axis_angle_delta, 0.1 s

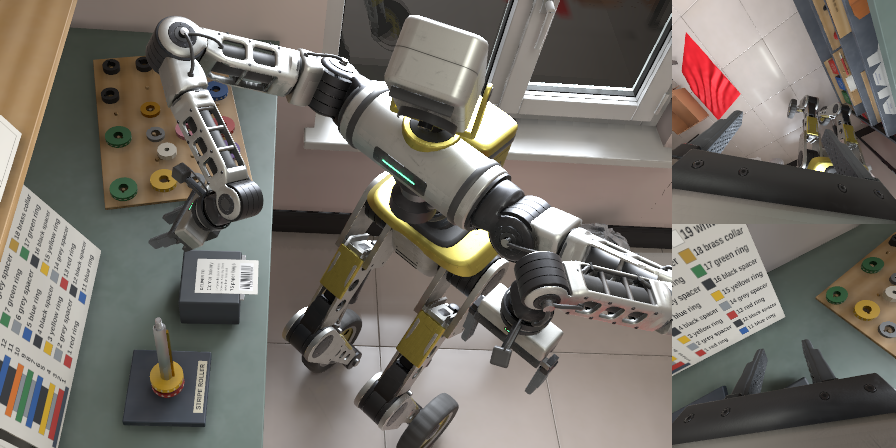R 420 -267 147, 33 -62 -71, -89 -46 0, 49. L 260 338 285, 0 0 -100, 0 -100 0, 110. Base. Camera 914 493 1323, -49 -38 -78, -69 71 9

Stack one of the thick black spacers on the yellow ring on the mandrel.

right position: -2.3 -5.1 0.1; rotation: 0.00 0.00 -1.00 2.0
left position: 0.0 0.0 0.0; rotation: 0.97 -0.24 0.04 0.1
